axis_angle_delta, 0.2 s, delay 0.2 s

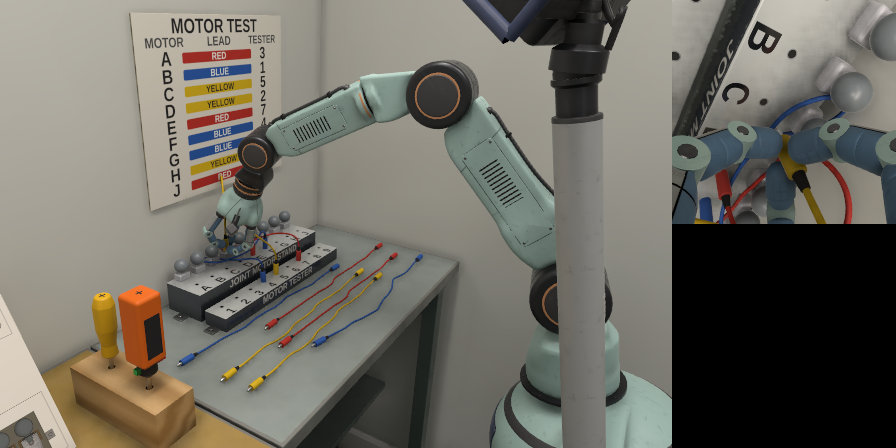R 624 91 118, 42 -2 -91, 91 1 42, 7, tips 0 -10 142, 11 5 134, -12 4 134. Base. Camera -106 853 587, 48 -79 -37, -85 -53 3

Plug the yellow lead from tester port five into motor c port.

position: 0.1 -0.1 -1.1; rotation: 0.00 -0.98 0.21 0.2; gripper: 0.0; thumb: 0.0 0.4 -0.2; index: -1.3 -0.5 -0.9; middle: 1.3 -0.5 -0.9
base: 0.0 0.0 0.0
